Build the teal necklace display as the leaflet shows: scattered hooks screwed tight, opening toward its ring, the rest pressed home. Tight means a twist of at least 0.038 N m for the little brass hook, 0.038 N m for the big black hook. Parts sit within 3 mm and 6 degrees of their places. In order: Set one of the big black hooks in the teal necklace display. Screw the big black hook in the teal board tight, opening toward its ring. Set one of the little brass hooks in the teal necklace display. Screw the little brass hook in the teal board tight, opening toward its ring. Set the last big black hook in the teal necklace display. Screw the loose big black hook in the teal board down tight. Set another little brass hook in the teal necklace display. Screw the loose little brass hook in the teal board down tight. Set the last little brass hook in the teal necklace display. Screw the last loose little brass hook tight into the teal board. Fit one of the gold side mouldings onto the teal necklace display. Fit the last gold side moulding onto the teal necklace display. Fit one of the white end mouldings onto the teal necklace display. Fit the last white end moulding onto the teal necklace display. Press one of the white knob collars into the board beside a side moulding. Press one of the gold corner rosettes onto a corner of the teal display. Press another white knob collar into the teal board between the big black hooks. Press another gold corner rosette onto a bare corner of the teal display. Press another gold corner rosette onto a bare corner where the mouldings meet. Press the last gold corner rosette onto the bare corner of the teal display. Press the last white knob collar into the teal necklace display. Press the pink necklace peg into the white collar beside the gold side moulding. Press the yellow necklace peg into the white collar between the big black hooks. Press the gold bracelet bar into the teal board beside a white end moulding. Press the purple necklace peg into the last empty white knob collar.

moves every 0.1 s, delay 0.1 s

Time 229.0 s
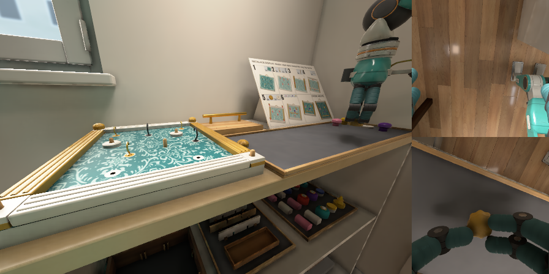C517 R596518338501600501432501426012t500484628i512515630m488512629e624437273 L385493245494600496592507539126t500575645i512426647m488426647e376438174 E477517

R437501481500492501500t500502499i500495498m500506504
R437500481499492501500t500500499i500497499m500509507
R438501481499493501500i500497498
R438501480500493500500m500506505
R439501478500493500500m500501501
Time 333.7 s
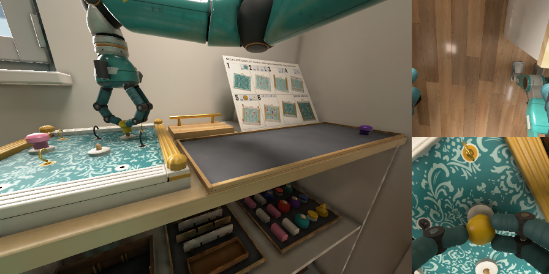C517 R451518331500600500599500489020t500480629i512517631m488517631e525468327 L387492243494600496591507541126t500575645i512426647m488426647e378437172 E477517

R500513500
R500516500500500499500
R501516500
R500512500t500518490i500484493m500484493
R500510500
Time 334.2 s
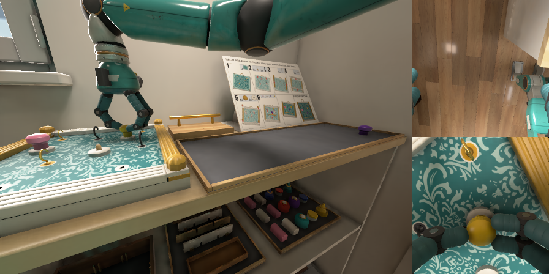C517 R451521331500600501599500489021t500481628i512518630m488518630e525470327 L387492243494600496591507541126t500575645i512426647m488426647e378437172 E477517

R500505500
R500502500
R500501500
R500501500
hold
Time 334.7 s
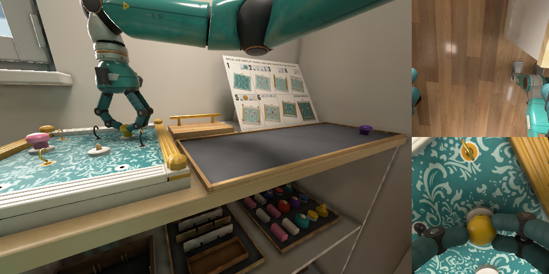C517 R451520331501600500599499489020t500481629i512518631m488518631e525469327 L387492243494600496591507541126t500575645i512426647m488426647e378437172 E477517

R500501500
hold
hold
R500500500i500483491m500484491
R500498500
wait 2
Rt500509495i500491496m500491496
Rt500500499i500499500m500499500
Rt500498500i500501500m500502500
Rt500497500i500503500m500503500
Rt500496500i500504499m500504499
Rt500493500i500509499m500508499
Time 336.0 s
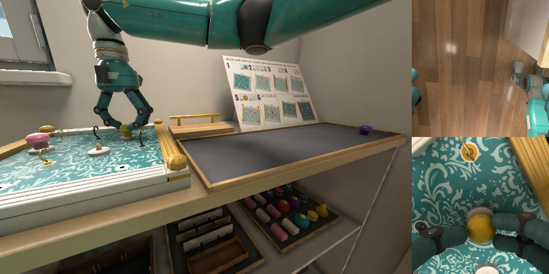C517 R451520331501600500599499489024t500479629i512519632m488520631e525469327 L387492243494600496591507541126t500575645i512426647m488426647e378437172 E477517

Ri500507499
Rm500505500
hold
Rt500499501
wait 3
R500499500
R500494500
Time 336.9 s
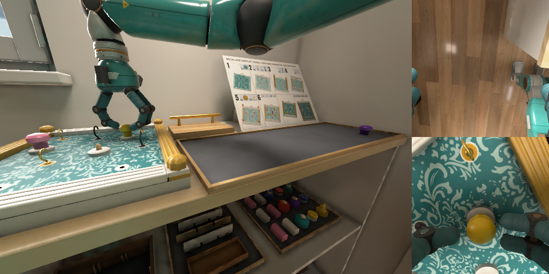C517 R451520331501600500599499489038t500472630i512527631m488527631e525469327 L387492243494600496591507541126t500575645i512426647m488426647e378437172 E477517

R500487501
R505484506500504501500
R513485513500511503500
R520490521501516504500t500506500i500495500m500495500
R524496526501518504500
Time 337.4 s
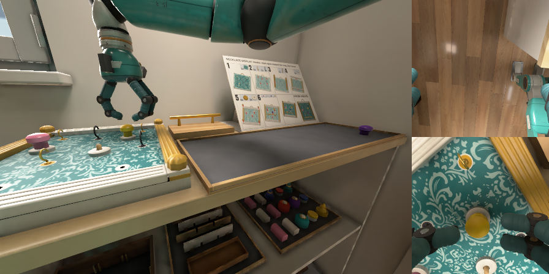C517 R454514334499600500598501481038t500472630i512527631m488527631e528466328 L387492243494600496591507541126t500575645i512426647m488426647e378437172 E477517

R525499528501519505500i500495500m500495500
R526500528502519505500t500501499i500499499m500499499
R526500528503519504500t500506497i500495498m500495498
R526500528503519504500t500498500i500499500m500499500
R526500528503519504500t500503498i500495499m500494499
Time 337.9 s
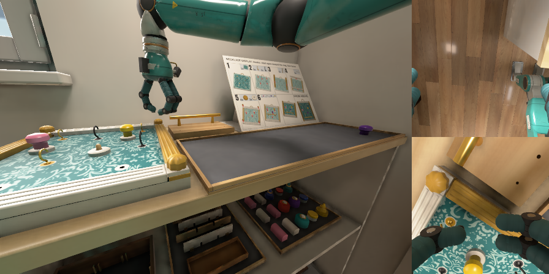C517 R467513349491599506585510448027t500478629i512522630m488522630e544467331 L387492243494600496591507541126t500575645i512426647m488426647e378437172 E477517

R526500527503519504500t500498501i500501501m500501501
R525500527503519503500t500499501
R525500528504520503500m500503501
R525500527504519503500
R524500525504518503500
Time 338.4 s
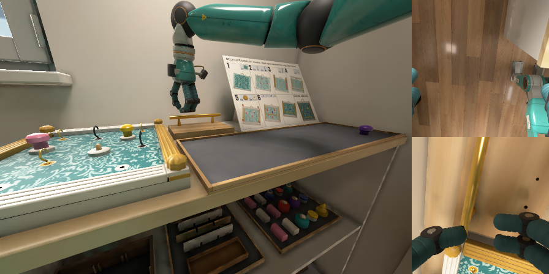C517 R481513365488598516559519422025t500478629i512520630m488520630e558467332 L386492243494600496591507541126t500575645i512426647m488426647e378437172 E477517

R519500521504515502500
R513500515503510501500
R508500509502506500500
hold
R501500501
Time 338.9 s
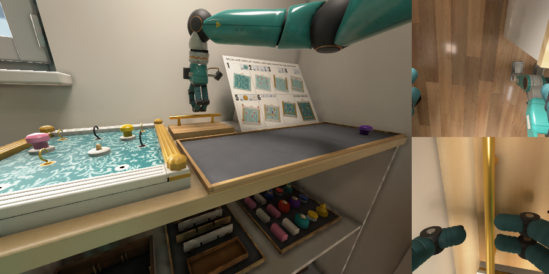C517 R490512375490597524539526411026t500478630i512521630m488521630e564467331 L387492243494600496591507541126t500575645i512426647m488426647e378437172 E477517

hold
hold
R498505497
R497509495499500500500
R498511496
R499511498
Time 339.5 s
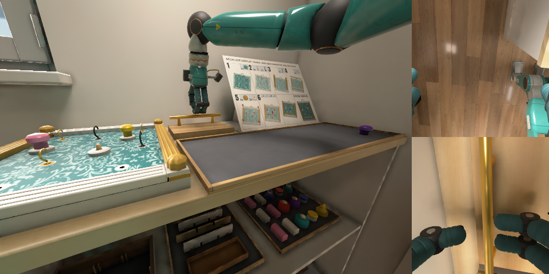C517 R489514374490597523538526411026t500478630i512521630m488521630e564468331 L387492243494600496591507541126t500575645i512426647m488426647e378437172 E477517

R500511499
R500508500
R500505500
hold
hold
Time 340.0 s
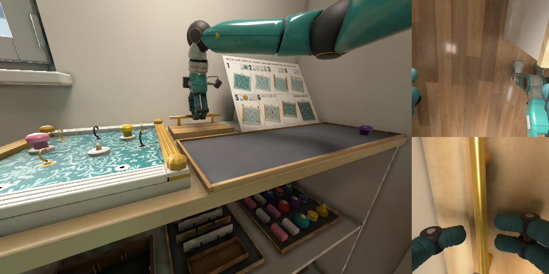C517 R489519374490597523538525411026t500478630i512521630m488521630e564470331 L387492243494600496591507541126t500575645i512426647m488426647e378437172 E477517

Rt500505500i500496500m500496500
Rt500506500m500495500
Ri500495500
Rt500504500i500495500m500495500
Ri500496500m500495500
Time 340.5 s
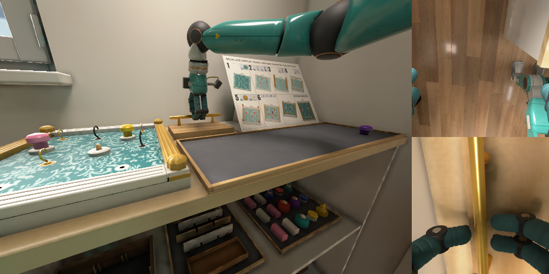C517 R489519374490597523538525411017t500483630i512517630m488517630e564470331 L387492243494600496591507541126t500575645i512426647m488426647e378437172 E477517

Rt500502500i500495500m500495500
Rt500503500i500495500m500495500
Rt500504500m500495500
Rt500504500i500495500m500495500
Rt500502498i500498499m500498499
Rt500509493i500493496m500492495
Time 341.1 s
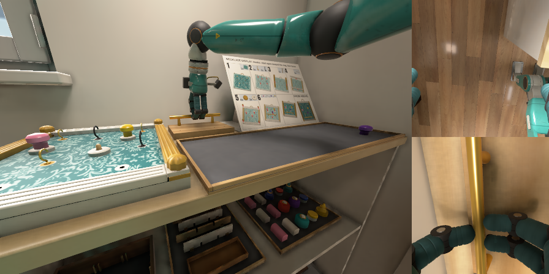C517 R489519374490597523538525411007t500486630i512511631m488511631e564470331 L387492243494600496591507541126t500575645i512426647m488426647e378437172 E477517

Rt500515488i500488492m500487491
Rt500517487i500487491m500486490
Rt500517488i500485491m500485491
hold
Rt500517488
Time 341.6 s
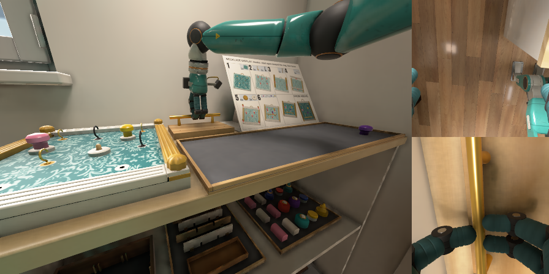C517 R489519374490597523538525411005t500487629i512510630m488510630e564470331 L387492243494600496591507541126t500575645i512426647m488426647e378437172 E477517

hold
R500499500
R500496500
R500490499
R499483498
R496478493
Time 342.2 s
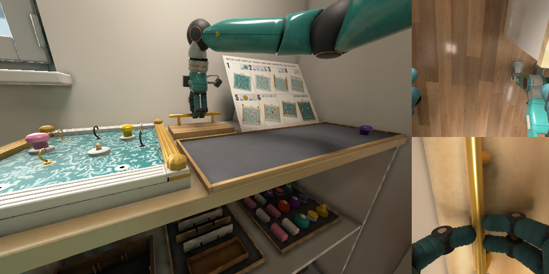C517 R489518374490597523538525411005t500487629i512510630m488509630e564469331 L387492243494600496591507541126t500575645i512426647m488426647e378437172 E477517

R490476479
R484479463
R478486452
R475494447500500500500e487494501
R474498445
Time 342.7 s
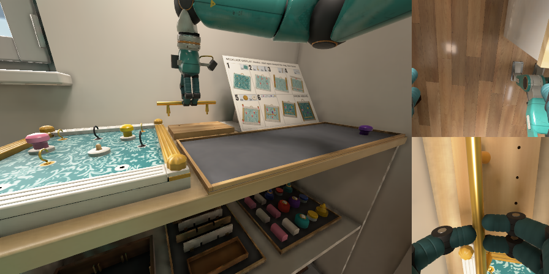C517 R484507362490597523538526411005t500487629i512510630m488509630e561465332 L387492243494600496591507541126t500575645i512426647m488426647e378437172 E477517

R475500444
R475501444
R475501444
R474500444e464494497
R474500444e461486494
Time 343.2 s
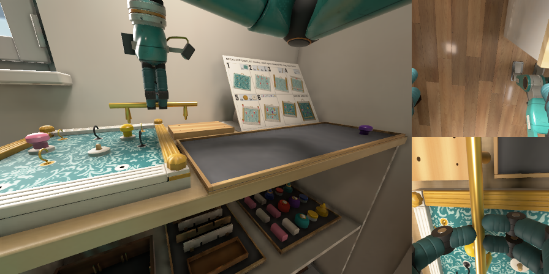C517 R469506328490597524538526411005t500487629i512510630m488509630e547464332 L387492243494600496591507541126t500575645i512426647m488426647e378437172 E477517

R475502445e459489491
R476505446e458497489
R479511452e461504488
R482515460
R487513473500500501500
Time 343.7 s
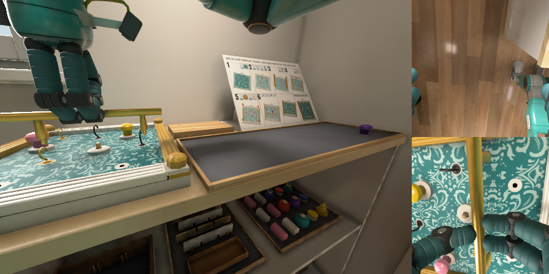C517 R457509299490597524538526411005t500487629i512510630m488509630e524460326 L386491243494600495591507541126t500575645i512426647m488426647e378437172 E477517

R492510483
R496506492
R499502498
hold
hold
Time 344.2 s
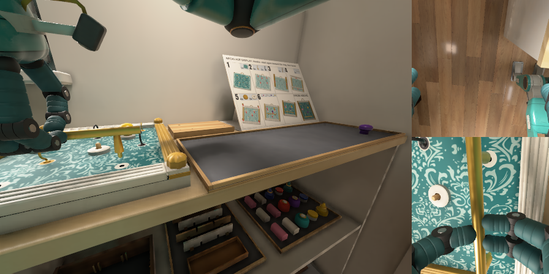C517 R452513290490597524538526411005t500487629i512510630m488509630e517463323 L386491243494600496591507541126t500575645i512426647m488426647e378437172 E477517

hold
hold
R500502499502500501500
R499505499503499501500
R499507499504499501500
R500509499504500501500
